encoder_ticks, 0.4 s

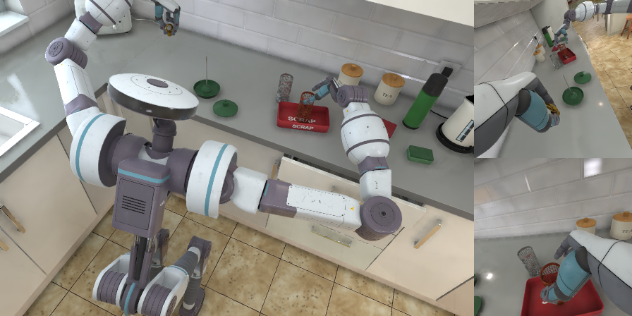R joints -3 87 53 114 -79 50 -131, 677 -429 1061, 16 66 -73, 97 -23 1, 53, tips 21 8 153, 21 108 155, 9 54 93. L joints 131 47 -64 79 117 -95 -33, 765 242 1164, -11 -3 -99, -22 98 0, 2, tips 22 -43 153, 24 -75 155, 9 -56 78. Torso joints 298. Camera -503 -380 1958, 63 13 -76, 27 -96 6
2013,3039,2654,3342,1144,2620,556,53,21,8,153,21,108,155,9,54,93,3543,2580,1321,2941,3384,964,1668,2,22,-43,153,24,-75,155,9,-56,78,298

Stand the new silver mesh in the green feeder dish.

2019,3126,2647,3301,1174,2596,584,53,21,7,153,21,108,155,9,55,92,3543,2579,1321,2940,3384,963,1667,0,24,-60,148,27,-57,149,9,-56,78,298
